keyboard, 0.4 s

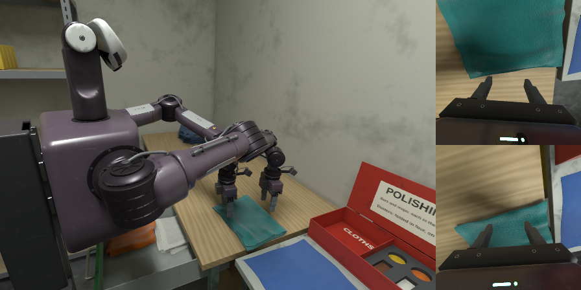R 223 542 800, -3 100 -1, 23 0 -97, 70. L 52 542 758, 4 100 1, 23 0 -97, 70. Base. Camera 1441, 1 34 94, 100 -3 0

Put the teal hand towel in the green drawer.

R> a6 f7 w7 q6 L> d13 f7 s7 i1 q6 l2
